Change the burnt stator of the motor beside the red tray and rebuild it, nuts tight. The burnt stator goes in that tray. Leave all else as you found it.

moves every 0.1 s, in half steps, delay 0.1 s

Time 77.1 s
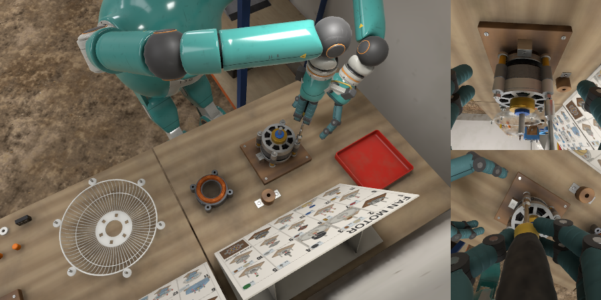C562 R546667364500600500446500416015t500483645i512515645m488516646e471614362 L557697381450582473548500412105t500561646i512440647m488439647e582636470

R500498500500534500500
R500498500500518500500
hold
hold
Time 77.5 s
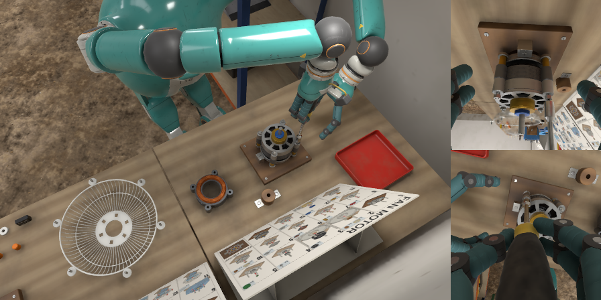C562 R546667364500600500429500430015t500483645i512515645m488516646e471614362 L557697381450582473548500412105t500561646i512440647m488439647e582636470

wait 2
R500504502
R500506502
R500508500
R500506498
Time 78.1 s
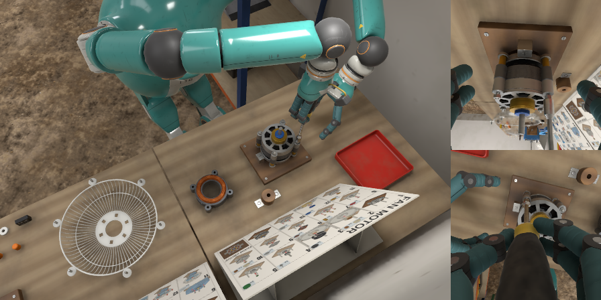C562 R546668365500600500429500430015t500483645i512515645m488516646e471614362 L557697381450582473548500412105t500561646i512440647m488439647e582636470

R500506500
R500506500
hold
hold
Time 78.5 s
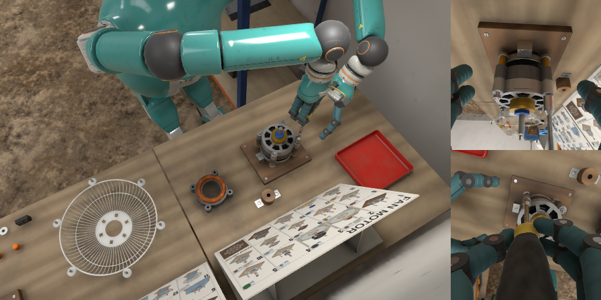C562 R546669364500600500429500430015t500483645i512515645m488516646e471614362 L557697381450582473548500412105t500561646i512440647m488439647e582636470

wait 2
R500498500500452500500e500502500
R500498500500402500500
R498500498500384500500e500512490
R498500498500382498500
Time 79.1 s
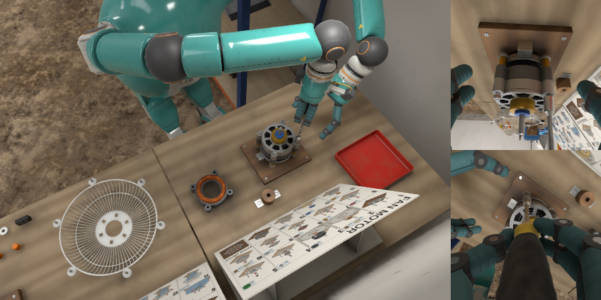C562 R546669364500600500467500405015t500483645i512515645m488516646e471615361 L557697381450582473548500412105t500561646i512440647m488439647e582637470

R498500500500382498500
R500500498498382500500e503514491
R502500498498382500500
R502498500500382500500
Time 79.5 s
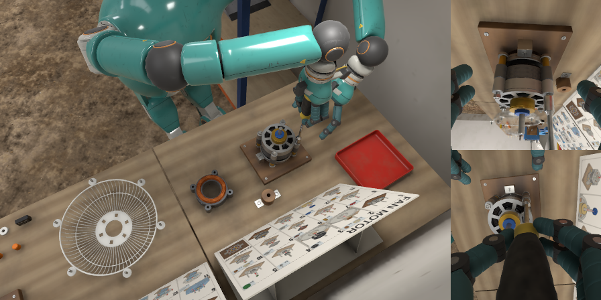C562 R546669364500600500552500415015t500483645i512515645m488516646e471618359 L557697381450582473548500412105t500561646i512440647m488439647e582637470

R500500498500382500500e501512494
R500500498500382498500
R502498500500380498500
R502500500498380500500e504512497
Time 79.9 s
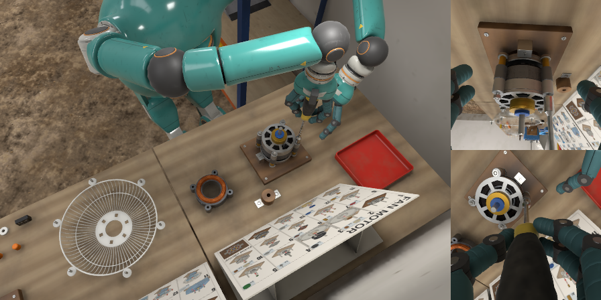C562 R546669364500600500599500486015t500483645i512515645m488516646e472621357 L557697381450582473548500412105t500561646i512440647m488439647e582637470

R502500500498382500500
R502498500500382500500
R502500500500382500500e502510498
R502500502500380498500
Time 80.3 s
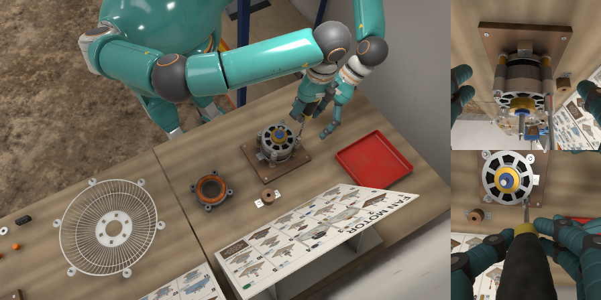C562 R546669364500600500574500568015t500483645i512515645m488516646e473625356 L557697381450582473548500412105t500561646i512440647m488439647e582637470

R500500502500380500500
R500500502500382500500e504508499
R502500502500382498500
R500498502500382498500
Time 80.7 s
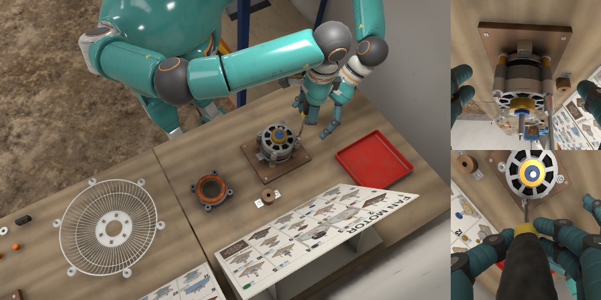C562 R546669364500600500494500600015t500483645i512515645m488516646e474627356 L557697381450582473548500412105t500561646i512440647m488439647e582637470

R500498502498382500500e504506501
R500500502498382500500
R500500502500380500500
R498498500500390500500e504506499
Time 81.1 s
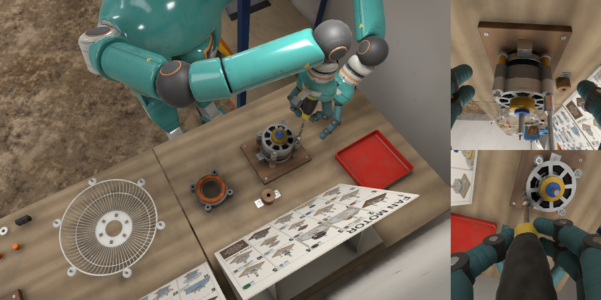C562 R546669364500600500419500559015t500483645i512515645m488516646e474628356 L557697381450582473548500412105t500561646i512440647m488439647e582636470

R498492500500432500500
R500486500500482500500
R500486500500544500500
R500494500500594500500e499488504
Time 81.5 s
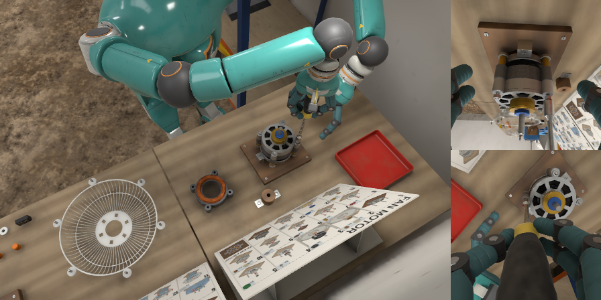C562 R546667364500600500404500527015t500483645i512515645m488516646e475629356 L557697381450582473548500412105t500561646i512440647m488439647e582637470

R500498498500616500500
R500498498500620500500
R500500500500620500500e496488503
R500500500502622500500
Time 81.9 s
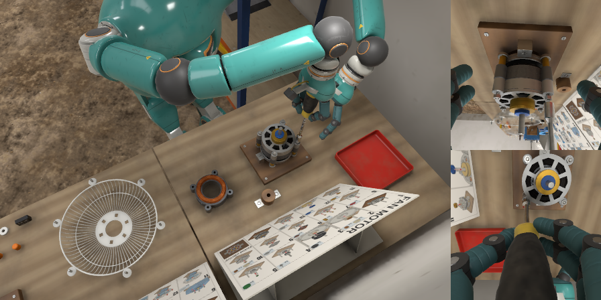C562 R546667364500600500467500594015t500483645i512515645m488516646e474626357 L557697381450582473548500412105t500561646i512440647m488439647e582637470

R500498498502620500500
R498500498502620502500e496490503
R498500498500620502500
R498498498500620500500
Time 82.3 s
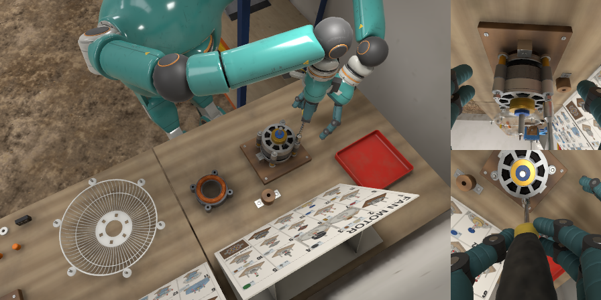C562 R546667364500600500553500585015t500483645i512515645m488516646e473624357 L557697381450582473548500412105t500561646i512440647m488439647e582636470

R500500500500620500500e495486505
R500498500500622500500
R498498500500620500500
R498498502502620500500e492486503
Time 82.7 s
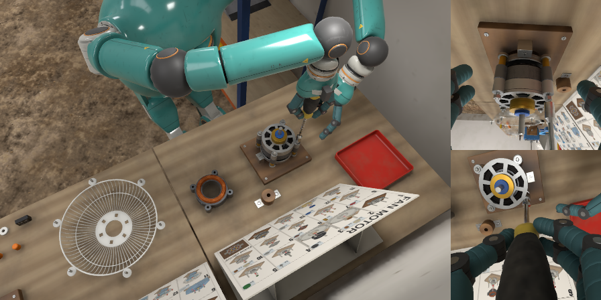C562 R546667364500600500597500522015t500483645i512515645m488516646e473622358 L557697381450582473548500412105t500561646i512440647m488439647e582637470

R498500500502622500500
R498500502500620500500
R500498502500620500500e495486507
R500500502500620500500
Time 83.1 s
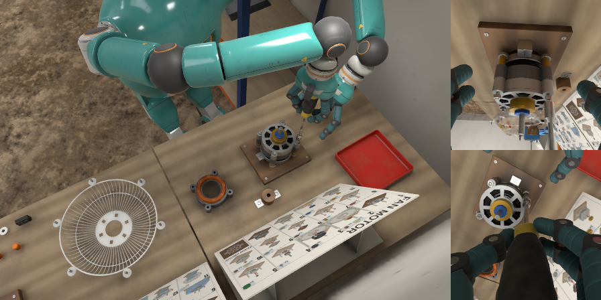C562 R546667364500600500578500438015t500483645i512515645m488516646e472620358 L557697381450582473548500412105t500561646i512440647m488439647e582637470

R500500502502620500500e497484509
R500500502502620500500
R500498502500622500500
R500500502500616500500e500484512
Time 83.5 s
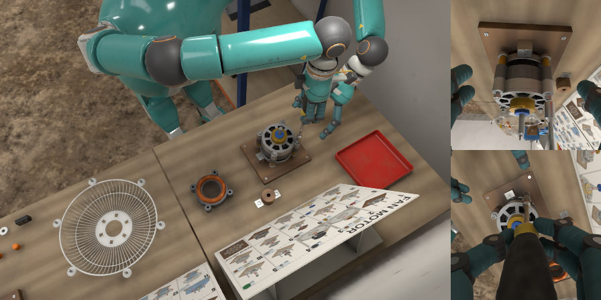C562 R546667364500600500500500400015t500483645i512515645m488516646e471617360 L557697381450582473548500412105t500561646i512440647m488439647e582637470

R500498502500600500500
R502498500500578500500
R502498500500554500500
R500500500500534500500
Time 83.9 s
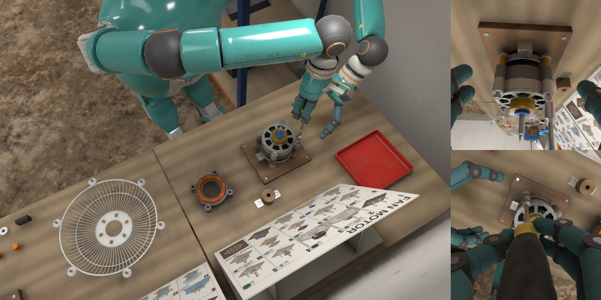C562 R546667364500600500437500422015t500483645i512515645m488516646e471614362 L557697381450582473548500412105t500561646i512440647m488439647e582637470

R500500500500518500500
hold
hold
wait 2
R498502500
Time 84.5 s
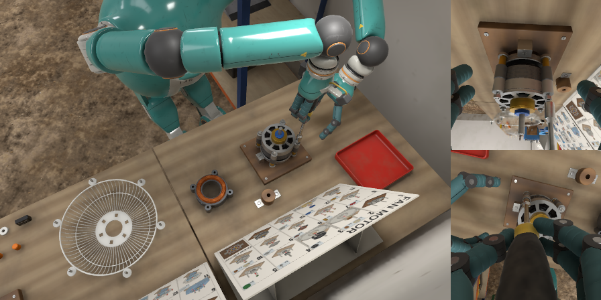C562 R546667364500600500429500430015t500483645i512515645m488516646e471614363 L557697381450582473548500412105t500561646i512440647m488439647e582637470

R498506500e498494502
R500508500
R500506500
R500504500
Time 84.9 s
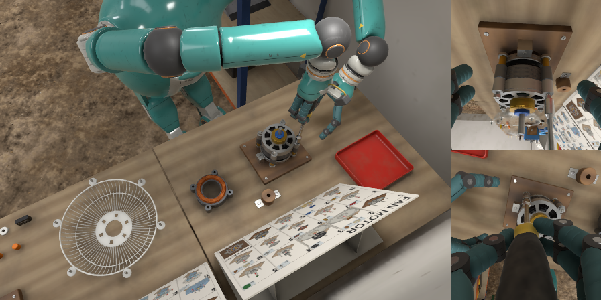C562 R546668365500600500429500430015t500483645i512515645m488516646e471613363 L557697381450582473548500412105t500561646i512440647m488439647e582637470

R500502500
hold
hold
hold
R500498500500452500500
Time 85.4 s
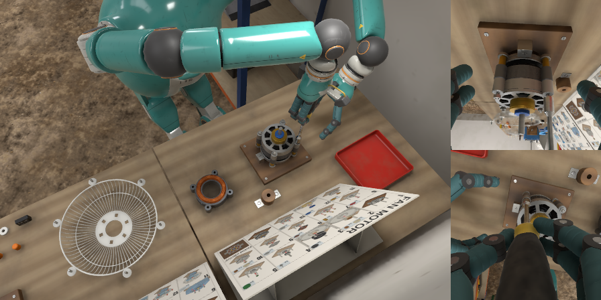C562 R546669365500600500429500430015t500483645i512515645m488516646e471613363 L557697381450582473548500412105t500561646i512440647m488439647e582637470

R500498498500404500500
R500500498500386500500e498514488
R498500498500386500500
R498500500500384500500
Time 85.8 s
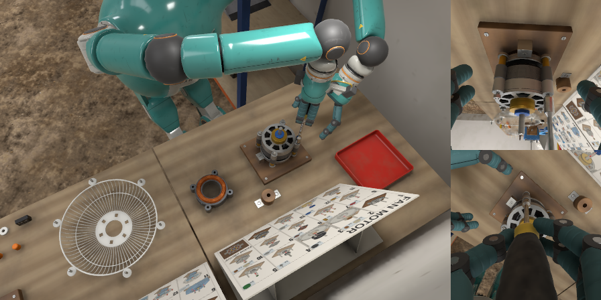C562 R546669364500600500477500403015t500483645i512515645m488516646e471616361 L557697381450582473548500412105t500561646i512440647m488439647e582637470

R500500498500384500500e501512492
R500500498500384500500
R500500500500384498500
R500500500500384498500e501512492
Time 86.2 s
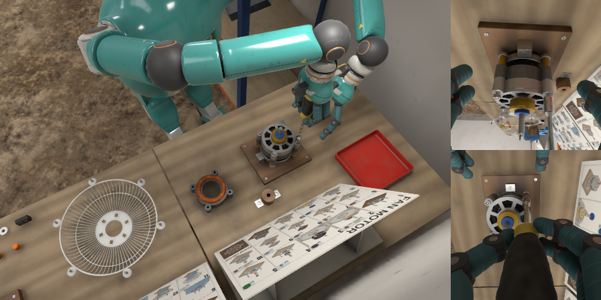C562 R546669364500600500559500419015t500483645i512515645m488516646e472619359 L557697381450582473548500412105t500561646i512440647m488439647e582636470

R500498498498384500500
R502498500498384500500
R502500500500384500500e504510497
R502500500500384500500
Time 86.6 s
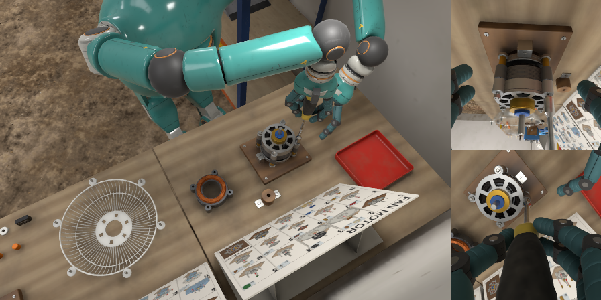C562 R546669364500600500600500493015t500483645i512515645m488516646e472622357 L557697381450582473548500412105t500561646i512440647m488439647e582637470

R502500500500382500500
R502500500500382500500e504512497
R502500500500384500500
R500500502500384500500
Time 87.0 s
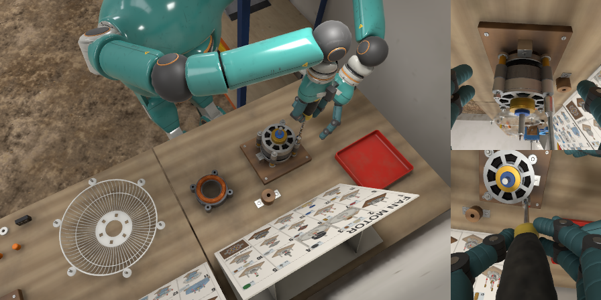C562 R546669364500600500570500572015t500483645i512515645m488516646e473625356 L557697381450582473548500412105t500561646i512440647m488439647e582637470

R500500502500384500500e502510498
R500500502500384498500t500524488m500482493
R500500502500384500500
R500500502500384500500e504504501
